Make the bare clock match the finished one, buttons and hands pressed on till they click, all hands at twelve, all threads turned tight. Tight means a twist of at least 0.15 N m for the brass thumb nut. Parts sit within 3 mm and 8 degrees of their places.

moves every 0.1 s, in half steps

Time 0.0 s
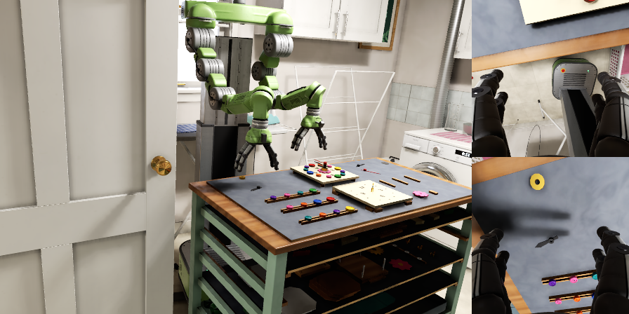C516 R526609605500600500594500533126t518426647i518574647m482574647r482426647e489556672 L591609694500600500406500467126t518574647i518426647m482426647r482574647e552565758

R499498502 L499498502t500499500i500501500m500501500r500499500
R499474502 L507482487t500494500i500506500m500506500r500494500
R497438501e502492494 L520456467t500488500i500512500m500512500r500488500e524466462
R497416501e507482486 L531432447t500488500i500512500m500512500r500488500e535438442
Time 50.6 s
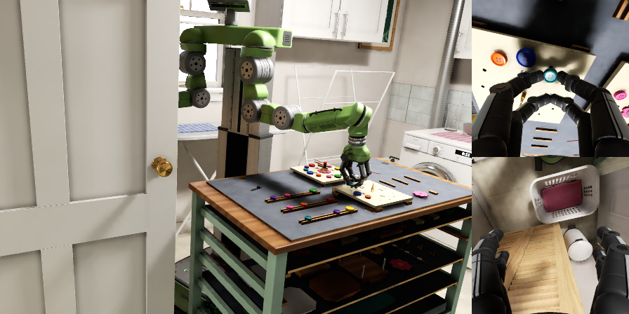C516 R357604686500600500534500406126t518426647i518574647m482574647r482426647e419569722 L616614592514598513433500574015t518515647i518484646m482495643r482506643e555566639

hold
hold
hold
L499504502
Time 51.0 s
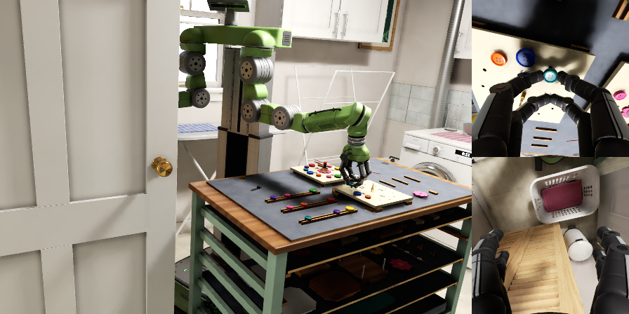C516 R356604687500600500534500406126t518426647i518574647m482574647r482426647e419569722 L616614592514598513433500574015t518515647i518484646m482495643r482506643e555567639

L499510502499500502500
L499510502
L499506502
L499506504
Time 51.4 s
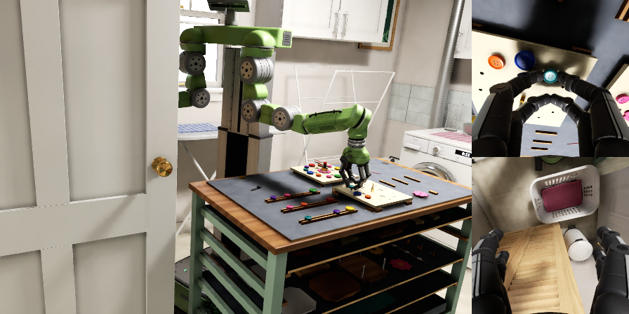C516 R356604686500600500534500406126t518426647i518574647m482574647r482426647e419569722 L615616592513598513433500574015t518515647i518484646m482495643r482506643e555567639

L499504504
L499504504
L501504503
hold
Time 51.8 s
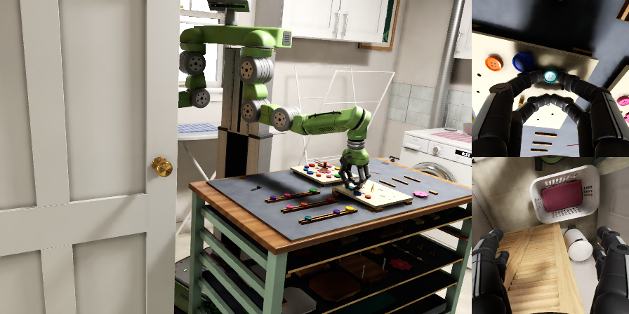C516 R356604687500600500534500406126t518426647i518574647m482574647r482426647e419569722 L615617592513598513433500574015t518515647i518484646m482495643r482506643e555568640

hold
L499498502
hold
hold
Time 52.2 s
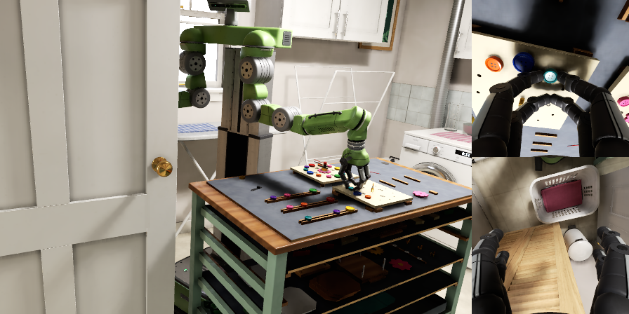C516 R356604686500600500534500406126t518426647i518574647m482574647r482426647e419569722 L615617592513598513433500574015t518515647i518484646m482495643r482506643e555568640

hold
hold
L499496504t500486494i500519493
hold
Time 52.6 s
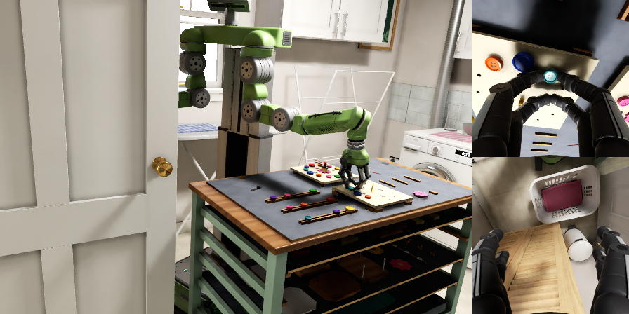C516 R356604686500600500534500406126t518426647i518574647m482574647r482426647e419569722 L615617592513598513433500574015t518515647i518484647m482495643r482506643e555568640

hold
hold
Lt500493497i500510497m500504498r500495498
L501496503t500501500i500501500m500501500r500499500
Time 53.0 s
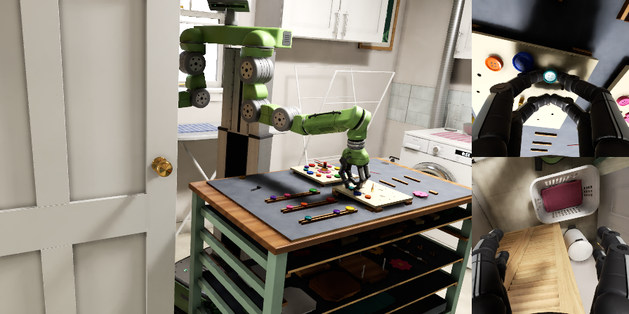C516 R356604686500600500534500406126t518426647i518574647m482574647r482426647e419569722 L615617592513598513433500574016t518515646i518483647m482494643r482507643e555568640

Li500499500m500499500r500501500
Lt500502500i500499500m500498500r500502500
L499494504t500502500i500498500m500498500r500502500
L499488504497500501500t500503500i500498500m500497500r500503500
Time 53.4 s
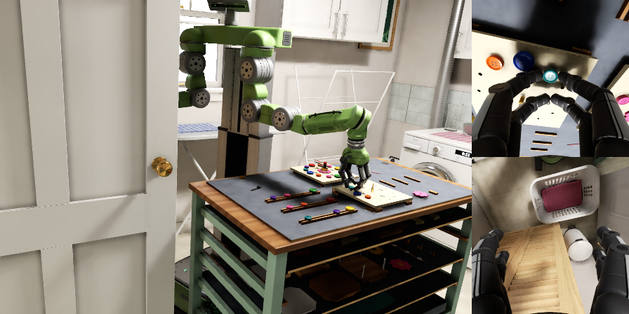C516 R356604686500600500534500406126t518426647i518574647m482574647r482426647e419569722 L615616592513598513433500574021t518518647i518482647m482492644r482509644e555568640

L502482505495500502500t500503500i500496499m500496500r500504500
L506480508494500506500t500502500i500498499m500492501r500507501
L506486508m500491502r500508502
Lm500492502r500507502
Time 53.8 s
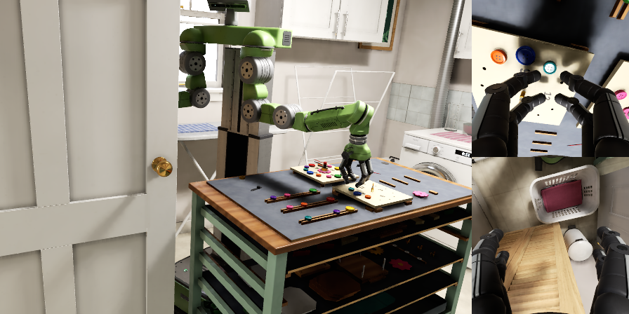C516 R356604687500600500534500406126t518426647i518574647m482574647r482426647e419569722 L616613593510599509433500574025t518521647i518479646m482485645r482516645e556566641

Lm500494502r500505502
Lr500503501
Lt500497500i500502500m500501501r500499501
Lt500495500i500505500m500504501r500496501
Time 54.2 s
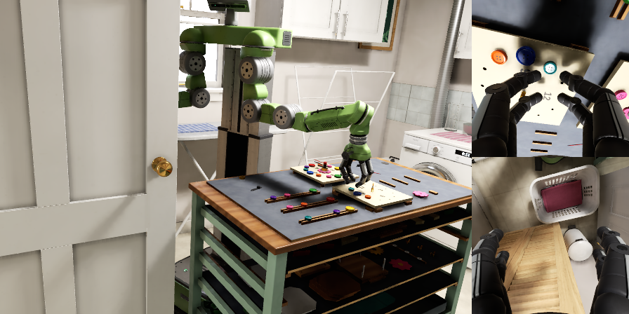C516 R356604686500600500534500406126t518426647i518574647m482574647r482426647e419569722 L616613592510599510433500574023t518519647i518480646m482481646r482519646e556566640

L499500502t500495500r500496500
Lt500495500i500505500m500505500r500495500
L501502503t500495500i500505500m500506500r500494500
Lt500495500i500505500m500506500
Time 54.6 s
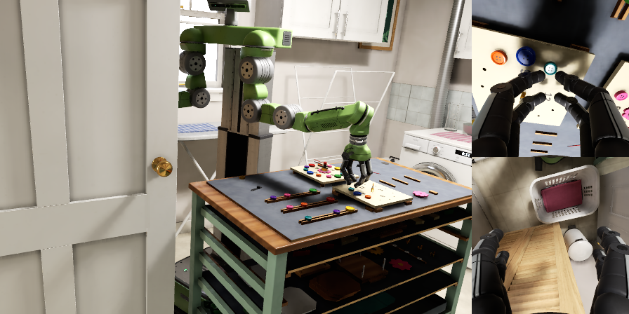C516 R356604687500600500534500406126t518426647i518574647m482574647r482426647e419569722 L616614592510599509433500574011t518513647i518486647m482487647r482513647e556566640

Lt500495500i500505500m500506500r500495500
L499500504t500495500i500505500m500506500r500494500
L499504504t500495500i500505500m500506500r500494500
L499518502t500495500i500505500r500495500
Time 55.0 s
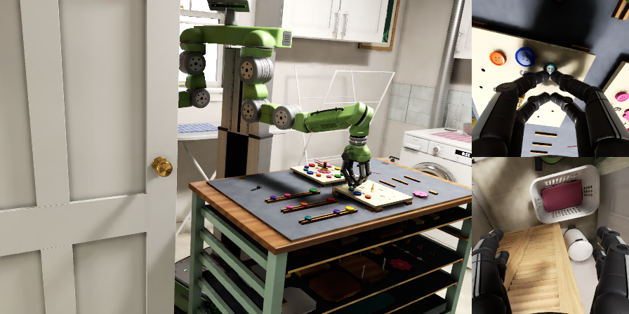C516 R356604686500600500534500406126t518426647i518574647m482574647r482426647e419569722 L616615592511599509433500574000t518507647i518491647m482493647r482507647e556566641

L501532503i500505500
L499538504t500497498i500504498m500506497r500494497
L499548504t500492496i500511495m500514493r500487493
L501550503t500488494i500518491m500520490r500480490
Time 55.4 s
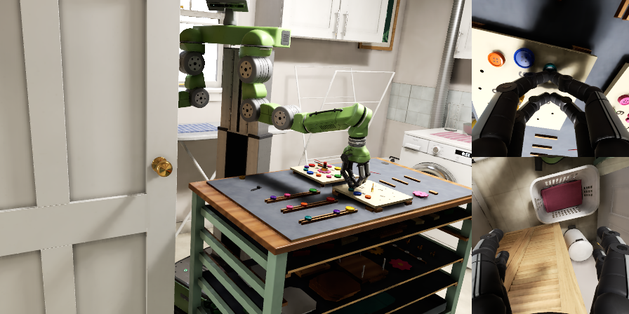C516 R355605688500600499534499406126t518426647i518574647m482574647r482426647e419569722 L616616593511599507433502574000t518505645i518493645m482494647r482506647e556568641

L502548501t500488495i500518492m500520490r500480490
hold
hold
L502516501m500519490r500481490
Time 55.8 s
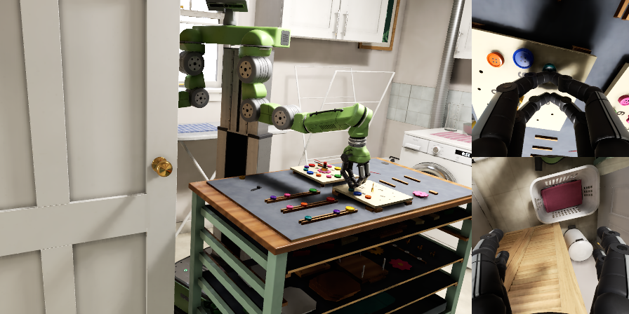C516 R356605688500600499534499406126t518426647i518574647m482574647r482426647e419569722 L616616593510599507433502574000t518504644i518493645m482495647r482505647e557568641

L497486497t500497498i500508496m500509494r500491494
L480468485505502498500t501514502i500491501m500490499r500510499
L456456470503506497500t501524501i500479501m500477500r500522500
L426470457501512498500t500523502i500477502m500477501r500523501
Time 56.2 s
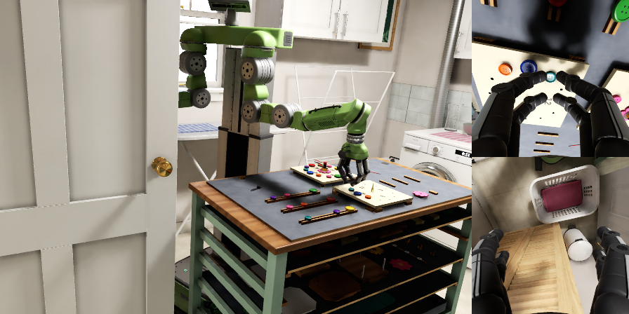C516 R357604686499600500534500406126t518426647i518574647m482574647r482426647e419569722 L610611587511599509435500576022t519520646i518483646m482483646r482517646e554564640

L408488447501516498500
L403502438501518498500e459506477
L406506435503520499500e462506474
L407510433503520499500i500499500e463502472
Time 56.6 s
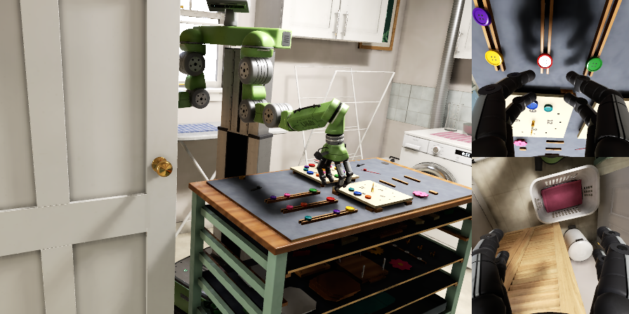C516 R356605687500600500534500406126t518426647i518574647m482574647r482426647e419569722 L590611575514599509446500584043t518530647i518471647m482471647r482529647e546565636

L407508433501520498500e463498472
L404508435501520498500e464498470
L404504437501520498500e465498467
Re498498499 L404504437500518500500e465496462
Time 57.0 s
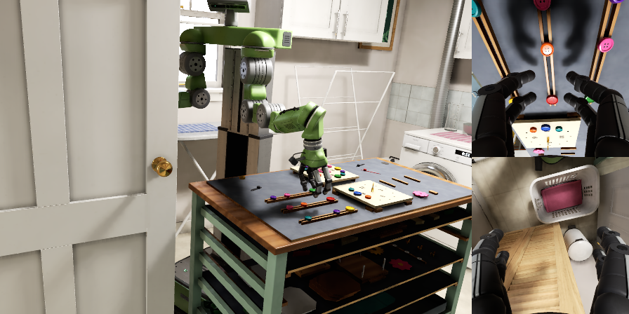C516 R356604686500600500534500406126t518426647i518574647m482574647r482426647e419569722 L570613560517598508459500591043t518530647i518471647m482471647r482529647e538564629

L407508440500516500500
L422510449498512499500
L443512463498508499500
L471508481
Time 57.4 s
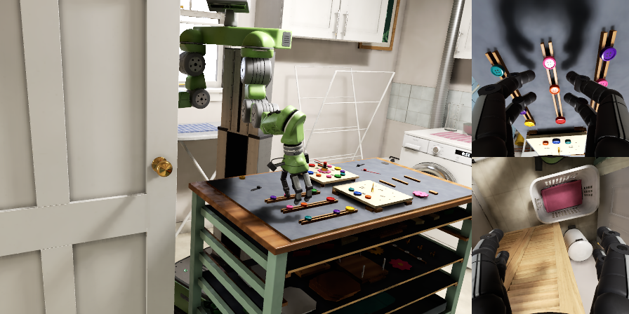C516 R356604686500600500534500406126t518426647i518574647m482574647r482426647e419569723 L556615550519598507466500594043t518530647i518471647m482471647r482529647e532563622

L489502494
hold
hold
L501516504t500496500i500503500m500503500r500497500
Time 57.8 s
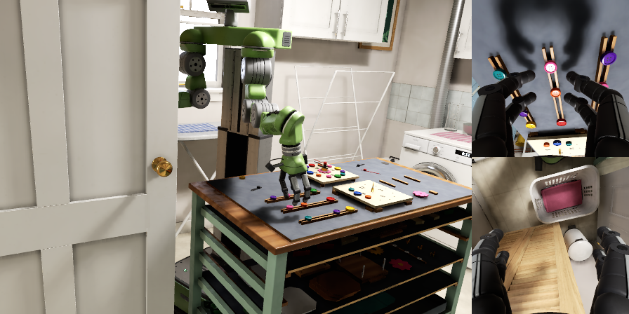C516 R356604687500600500534500406126t518426647i518574647m482574647r482426647e419569723 L555616550518598506466500594043t518530647i518471647m482471647r482529647e531563621

L501534504t500490500i500509500m500509500r500491500
L502534505t500487500i500512500m500513500r500488500
L503520503t500487500i500512500m500513500r500488500
L501508503t500493500i500505500m500506500r500494500
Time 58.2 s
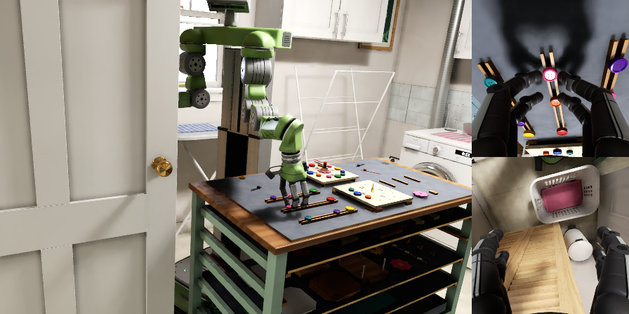C516 R356604686500600500534500406126t518426647i518574647m482574647r482426647e419569723 L555622550518598507466500594018t518516647i518482647m482483647r482518647e532566622

Lt500496500i500506500m500505500r500494500
Lt500496498i500506498m500505498r500496498
Lt500491496i500513495m500511495r500489496
Lt500487494i500519492m500516493r500485493
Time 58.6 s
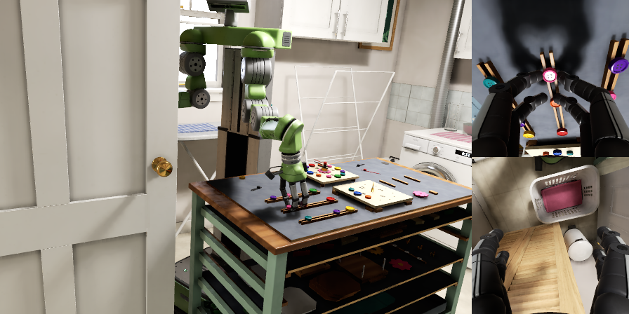C516 R356604687500600500534500406126t518426647i518574647m482574647r482426647e419569723 L555622550518598506466500594016t518515647i518483647m482491644r482510644e531566622

Lm500513494
Lt500487494i500518492
hold
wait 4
L499494502
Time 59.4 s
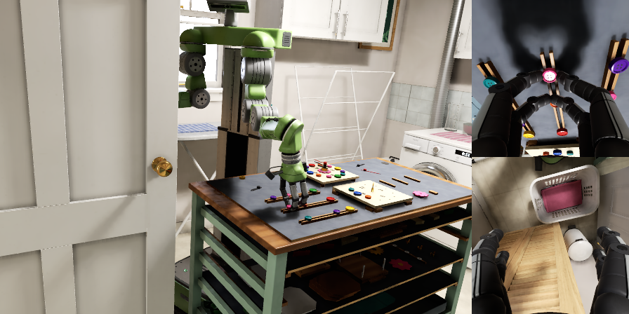C516 R356604687500600500534500406126t518426647i518574647m482574647r482426647e419569723 L555622550518598506466500594015t518514646i518483646m482495643r482507643e531566622

L499490502
L499484502
L501480504
L501474504
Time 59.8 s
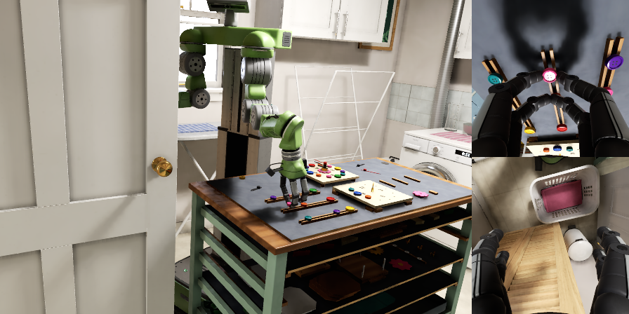C516 R356604687500600500534500406126t518426647i518574647m482574647r482426647e419569723 L555619550518598506466500594015t518514646i518483646m482495643r482507643e531565622

L505470504
L532470511
L565476521
L596486529
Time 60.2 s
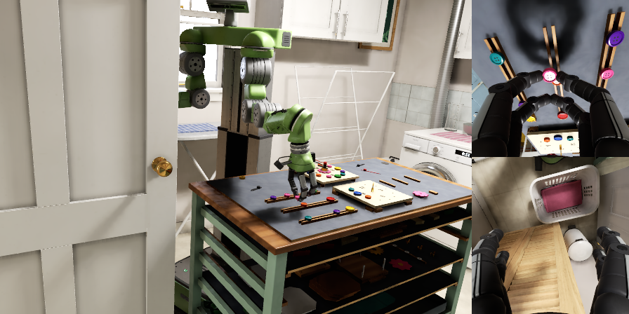C516 R356605686500600500534500406126t518426647i518574647m482574647r482426647e419569723 L564614552518598506466500594015t518514646i518483646m482495643r482507643e534563623

L618492533
L627494536
L627496536
L625494535
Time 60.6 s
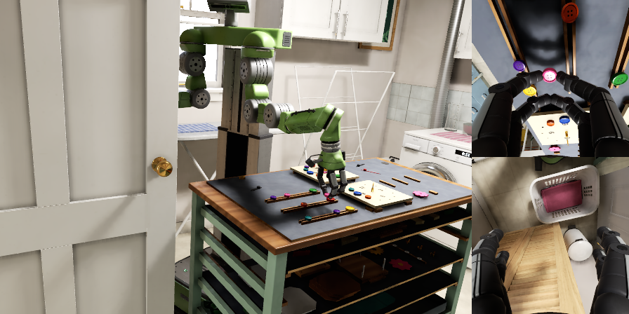C516 R357604687500600500534500406126t518426647i518574647m482574647r482426647e419569723 L590613559517598507466500594015t518514646i518483646m482495643r482507643e545563624

L625494535
L625494537
L627494538
L627496538
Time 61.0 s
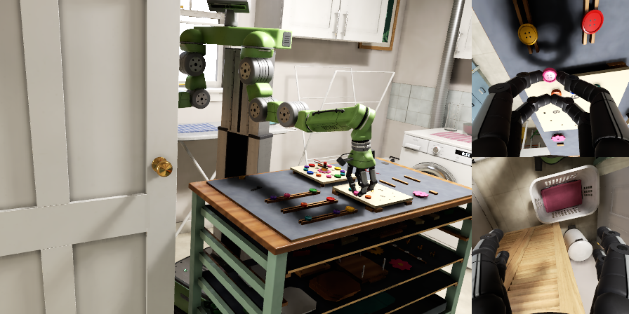C516 R356604687500600500534500406126t518426647i518574647m482574647r482426647e419569723 L617612567517598507466500594015t518514646i518483646m482495643r482507643e558560624

L622496534
L600502529
L573508521
L538508513
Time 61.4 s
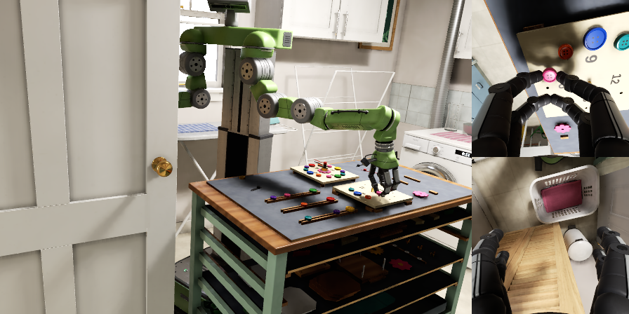C516 R357604687500600500534500406126t518426647i518574647m482574647r482426647e419569722 L636613572517598507466500594015t518514646i518483646m482495643r482507643e571556623

hold
L497498501
hold
hold
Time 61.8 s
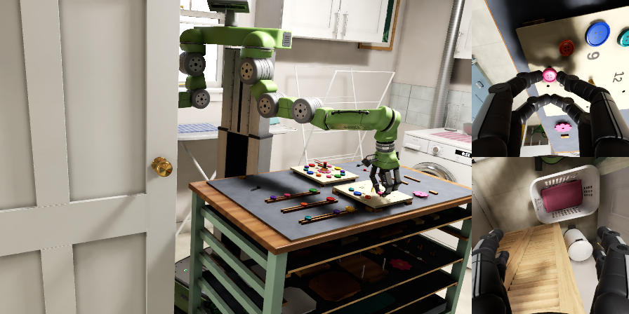C516 R356605687500600500534500406126t518426647i518574647m482574647r482426647e419569722 L636614572518598507466500594015t518514646i518483646m482495643r482507643e571556624

L501498503
L501502503499500502500
L501506503499500504500
L501510504499500504500
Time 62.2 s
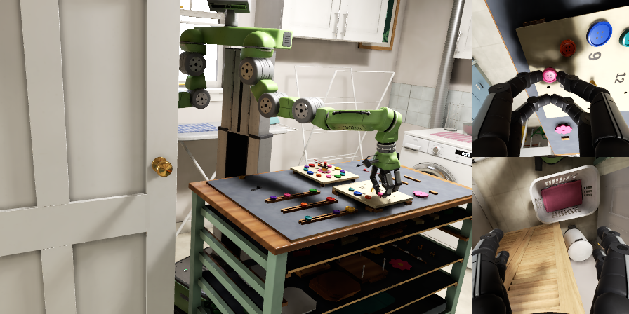C516 R357604686500600500534500406126t518426647i518574647m482574647r482426647e419569722 L636615572516598506466500594015t518514646i518483646m482495643r482507643e572555623

L499508504
L499506504
L499504502
L501504503
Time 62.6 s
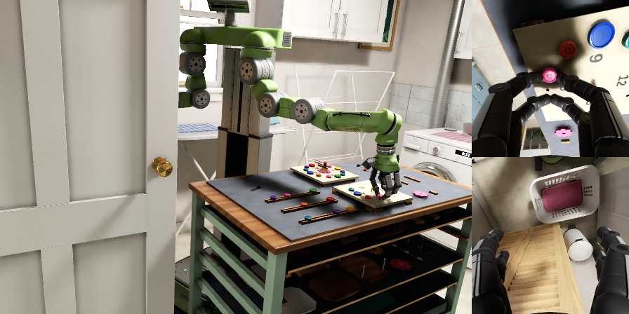C516 R356604687500600500534500406126t518426647i518574647m482574647r482426647e419569722 L636616572516599506466500594015t518514646i518483646m482495643r482507643e572556623

L499504502
hold
hold
hold
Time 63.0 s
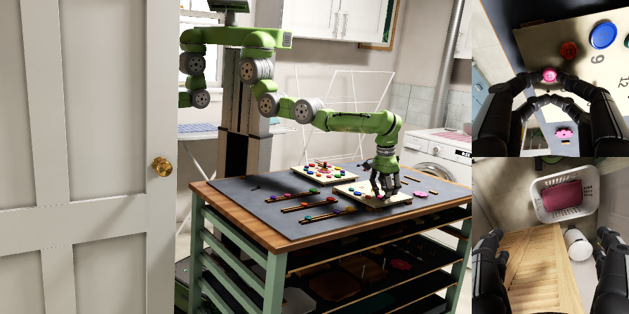C516 R356604686500600500534500406126t518426647i518574647m482574647r482426647e419569722 L636617572516599506466500594015t518514646i518483646m482495643r482507643e572556623

Lt500494498i500510497m500504499r500496499
Lt500499500i500501500m500501500r500499500
Lt500501500i500499500m500499500r500501500
L501496503t500501500i500498500m500498500r500502500
L501492503t500502499i500498499m500498499r500502499
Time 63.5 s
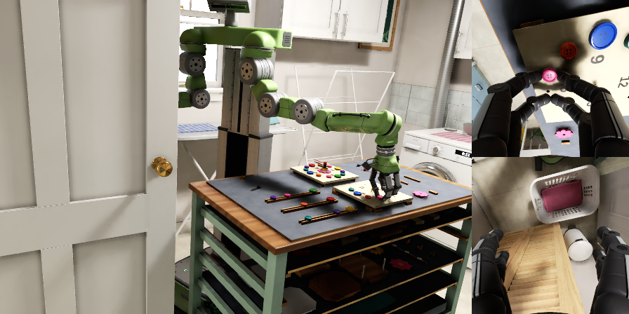C516 R356604687500600500534500406126t518426647i518574647m482574647r482426647e419569722 L636617572516599506466500594019t518516647i518481647m482493643r482508643e572556623

L501486504t500503500i500498500m500497500r500503500
L503480503499500504500t500504500i500497500m500496500r500504500
L505480504497500508500t500503500i500498500m500493502r500506502
L505484504i500500499m500492502r500507502
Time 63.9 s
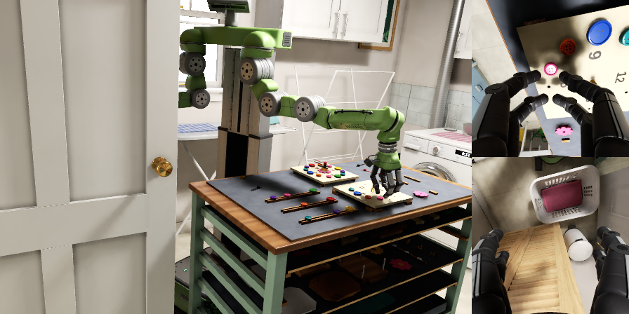C516 R356604686500600500534500406126t518426647i518574647m482574647r482426647e419569722 L637614572514599505466500594025t518520647i518478647m482489643r482512644e574553623

Li500501500m500492503r500507503
Lm500494502
Lr500504501
Lt500497500i500502500m500501501r500499501
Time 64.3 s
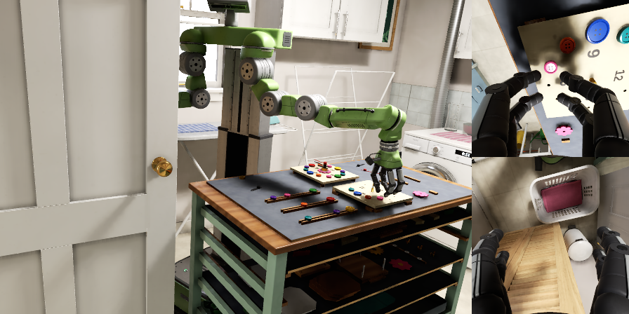C516 R356604686500600500534500406126t518426647i518574647m482574647r482426647e419569722 L637613572513599505466500594025t518520646i518479647m482481646r482519646e574553623

L499500502t500495500i500505500m500503501r500496500
Lm500504500
L499502502t500495500i500505500m500505500r500495500
Lt500495500i500505500m500505500r500495500
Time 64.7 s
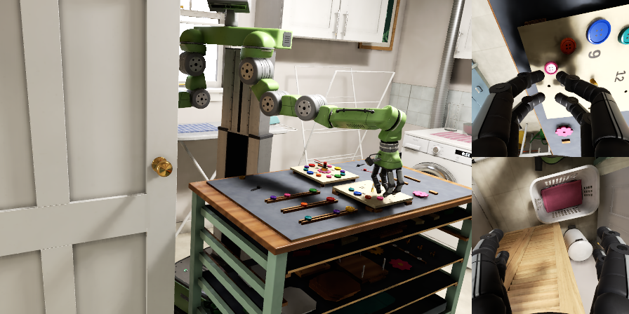C516 R356604687500600500534500406126t518426647i518574647m482574647r482426647e419569722 L637614572513599505466500594014t518514646i518484647m482486647r482514647e574553623

L499500504t500495500i500505500m500505500r500495500
L501500504t500495500i500505500m500505500r500495500
Lt500495500i500505500m500505500r500495500
L499504502t500495500i500505500m500505500r500495500
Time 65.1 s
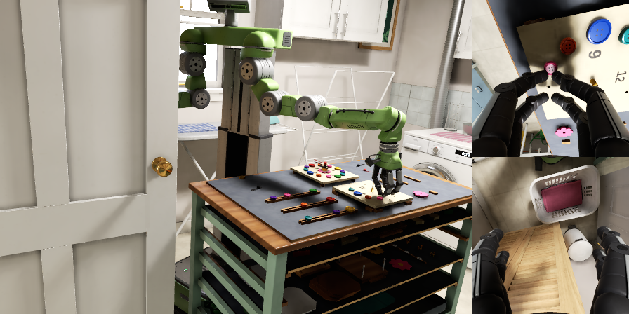C516 R356604687500600500534500406126t518426647i518574647m482574647r482426647e419569722 L637614572513599505466500594004t518509647i518489647m482490647r482510647e574553623

L499516502t500495500i500505500m500505500r500495500
L499532502i500505500m500504500r500496500
L499540504t500497499i500505499m500506498r500495498
L498550506t500493497i500512495m500513494r500487494
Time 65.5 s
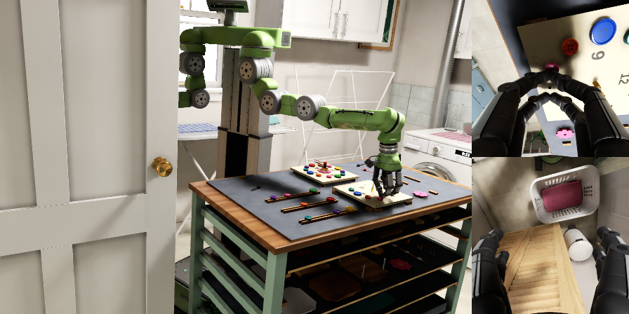C516 R356605687500600500534500406126t518426647i518574647m482574647r482426647e419569722 L637616571514599503466502594000t518505646i518493646m482494647r482506647e575554623

L498552506t501488494i500518491m500519490r500481490
Li500519491m500519490r500481490
hold
hold
